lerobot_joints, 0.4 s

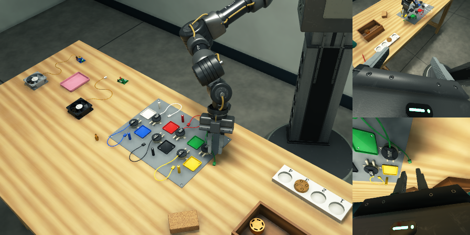R joints 53 56 -48 88 -74 -31 110, 597 -467 65, 42 -3 -91, 9 100 0, 25. L joints 79 49 -62 132 -55 6 -101, 441 90 304, 13 -81 -58, -97 1 -24, 110. Torso joints 787. Camera 1452 -393 1061, -70 -16 -70, -15 99 -8
{"right_j1.pos": 52.8, "right_j2.pos": 55.8, "right_j3.pos": -48.3, "right_j4.pos": 87.9, "right_j5.pos": -73.8, "right_j6.pos": -31.1, "right_j7.pos": 110.2, "right_grip.pos": 23, "left_j1.pos": 79.3, "left_j2.pos": 49.4, "left_j3.pos": -61.7, "left_j4.pos": 131.8, "left_j5.pos": -54.7, "left_j6.pos": 5.6, "left_j7.pos": -101.0, "left_grip.pos": 100, "t1.pos": 786.5}

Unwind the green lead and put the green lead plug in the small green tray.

{"right_j1.pos": 50.9, "right_j2.pos": 53.6, "right_j3.pos": -49.4, "right_j4.pos": 81.6, "right_j5.pos": -67.5, "right_j6.pos": -30.7, "right_j7.pos": 102.5, "right_grip.pos": 19, "left_j1.pos": 79.3, "left_j2.pos": 49.4, "left_j3.pos": -61.6, "left_j4.pos": 131.9, "left_j5.pos": -54.7, "left_j6.pos": 5.5, "left_j7.pos": -101.0, "left_grip.pos": 100, "t1.pos": 786.5}
